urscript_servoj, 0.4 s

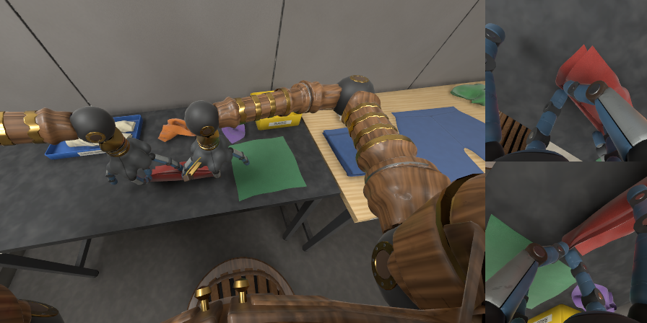R joints 25 82 -91 127 74 -97 97, 502 18 73, 16 -2 -99, 99 7 16, 0, tips 0 -8 180, 116 0 177, 1 10 180, -115 0 177. L joints 64 106 -104 137 -98 66 78, 519 264 74, 15 -1 -99, 99 7 15, 0, tips 0 8 179, 116 0 177, 0 -11 179, -115 0 177. Torso joints 265. Base. Head -10 54. Camera 108 -11 650, 58 -10 -81, -17 -99 0
servoj([0.4352, 1.4376, -1.5914, 2.2213, 1.2947, -1.6846, 1.7015]) # right
rq_move(255) # right
set_thumb([0.000, -0.008, 0.180]) # right
set_index([0.116, 0.000, 0.177]) # right
set_middle([0.001, 0.010, 0.180]) # right
set_ring([-0.115, 0.000, 0.177]) # right
servoj([1.1238, 1.8424, -1.8183, 2.3891, -1.7148, 1.1502, 1.3605]) # left
rq_move(255) # left
set_thumb([0.000, 0.008, 0.179]) # left
set_index([0.116, 0.000, 0.177]) # left
set_middle([0.000, -0.011, 0.179]) # left
set_ring([-0.115, 0.000, 0.177]) # left
set_torso([0.265])
set_base([0.000, 0.000, 0.0000])
set_head([-0.1725, 0.9423])

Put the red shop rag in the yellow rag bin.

servoj([0.4186, 1.4198, -1.6569, 2.2882, 1.2099, -1.6846, 1.7917]) # right
set_thumb([0.000, 0.009, 0.170]) # right
set_middle([0.000, -0.014, 0.165]) # right
set_ring([-0.116, 0.000, 0.177]) # right
servoj([1.1544, 1.8079, -1.8800, 2.4755, -1.8755, 1.1367, 1.4575]) # left
set_thumb([0.000, -0.008, 0.169]) # left
set_middle([0.000, 0.011, 0.165]) # left
set_ring([-0.116, 0.000, 0.177]) # left
set_torso([0.268])
set_base([0.000, 0.000, -0.0004])
